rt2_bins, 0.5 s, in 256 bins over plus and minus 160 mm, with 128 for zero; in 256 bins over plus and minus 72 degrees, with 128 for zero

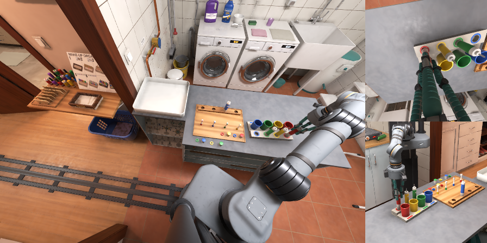R 703 -203 123, 1 0 -100, -87 49 -1, 25. Base. Camera -5 207 839, 41 29 -87, 57 -82 0

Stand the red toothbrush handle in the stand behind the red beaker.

0 128 128 119 128 128 128 217 128 128 128
